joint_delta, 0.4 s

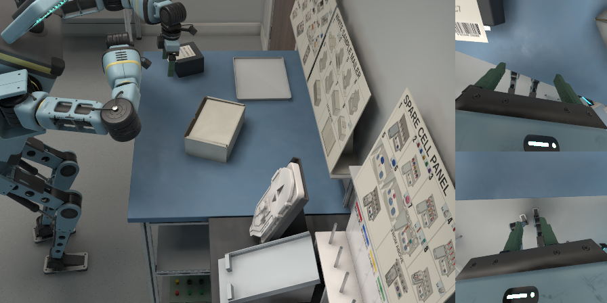R joints 128 35 -81 124 103 -97 90, 384 -112 144, -1 1 -100, 2 -100 -1, 36. L joints 127 10 -84 69 100 -102 62, 555 35 140, -13 -1 -99, 2 -100 0, 100. Torso joints 351. Base. Camera 362 -1554 1318, 18 67 -72, 97 -23 3

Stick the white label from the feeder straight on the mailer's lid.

R499500499497499500498500 L499498499494500499496500 B473484544
